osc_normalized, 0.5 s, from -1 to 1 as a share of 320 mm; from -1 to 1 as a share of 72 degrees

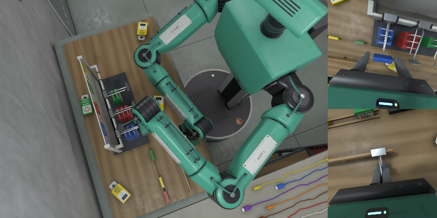R 463 177 914, 38 -4 -92, -10 -100 0, 3. L 600 66 1104, 18 -2 -98, -9 -100 0, 68. Base. Camera 596 251 2051, -11 -21 -97, -90 44 1

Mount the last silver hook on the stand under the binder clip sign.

[0.000, -0.001, 0.051, 0.000, 0.000, 0.000, 1.00, -0.004, 0.000, 0.063, -0.007, 0.004, 0.028, -0.23, 0.000, 0.000, 0.000]
